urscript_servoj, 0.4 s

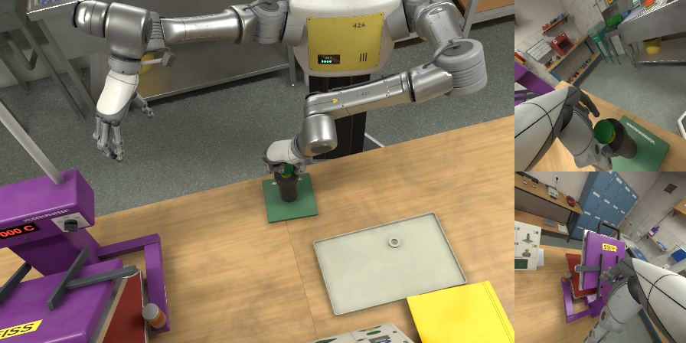R joints 101 79 -48 65 -113 106 -150, 630 -480 504, 0 0 -100, 87 -50 0, 104, tips 9 -10 133, 25 112 135, 7 113 135, -11 113 131. L joints 110 28 -90 101 124 -38 -21, 507 -183 169, -2 1 -100, 22 97 1, 39, tips 13 -13 128, 16 -89 130, 7 -47 80, -11 -44 71. Torso joints 725. Camera 1267 -87 1321, -54 -12 -83, -4 99 -12
servoj([1.7650, 1.3701, -0.8453, 1.1304, -1.9669, 1.8521, -2.6144]) # right
rq_move(0) # right
set_thumb([0.009, -0.010, 0.133]) # right
set_index([0.025, 0.112, 0.135]) # right
set_middle([0.007, 0.113, 0.135]) # right
set_ring([-0.011, 0.113, 0.131]) # right
servoj([1.9173, 0.4936, -1.5695, 1.7552, 2.1660, -0.6642, -0.3745]) # left
rq_move(160) # left
set_thumb([0.013, -0.013, 0.128]) # left
set_index([0.016, -0.089, 0.130]) # left
set_middle([0.007, -0.047, 0.080]) # left
set_ring([-0.011, -0.044, 0.071]) # left
set_torso([0.725])

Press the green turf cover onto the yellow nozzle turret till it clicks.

servoj([1.7666, 1.3685, -0.8458, 1.1301, -1.9680, 1.8532, -2.6138]) # right
servoj([1.9465, 0.5801, -1.4944, 1.7377, 2.2547, -0.7852, -0.4313]) # left
rq_move(159) # left
set_thumb([0.012, -0.013, 0.128]) # left
set_middle([0.007, -0.047, 0.081]) # left
